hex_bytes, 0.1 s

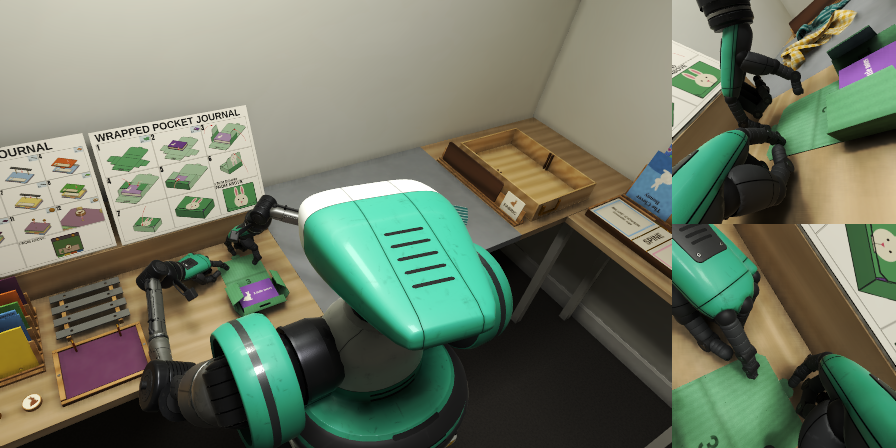R -166 1044 976, 18 98 -11, -82 21 54, 45, tips 15 8 117, 13 92 119, 6 44 74, -10 41 66, -21 39 60. L -260 1076 904, 16 96 24, -53 29 -80, 0, tips 33 -78 94, 29 -111 121, 5 -40 64, -10 -38 59, -22 -38 54. Base. Camera 1066, 7 67 74, 100 -10 0

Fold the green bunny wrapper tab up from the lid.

80C7ED80F800800800B108008008008037F27FA800800800800800800800800800800800800800800800FFF800800800800800800800800800800800800800800800800800800
